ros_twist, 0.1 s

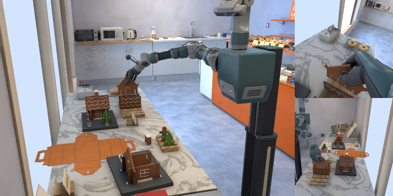R 458 -715 178, 44 2 -90, 10 -99 3, 1, tips 16 39 124, 21 56 126, 4 53 125, -13 50 122, -27 51 109. Base. Camera 691 1115 630, -19 -94 -29, -98 21 -2

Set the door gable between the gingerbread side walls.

twist: {linear: {x: 0.023, y: 0.193, z: 0.114}, angular: {x: 0.03, y: 0.00, z: 0.38}}
gripper: {position: 0.000}
thumb: {thumb_x: -0.010, thumb_y: 0.000, thumb_z: 0.000}
index: {index_x: 0.000, index_y: 0.000, index_z: 0.000}
middle: {middle_x: 0.000, middle_y: 0.000, middle_z: 0.000}
ring: {ring_x: 0.000, ring_y: 0.000, ring_z: 0.000}
little: {little_x: 0.000, little_y: 0.000, little_z: 0.000}
cmd_vel: {linear: {x: 0.000, y: 0.000}, angular: {z: 0.00}}
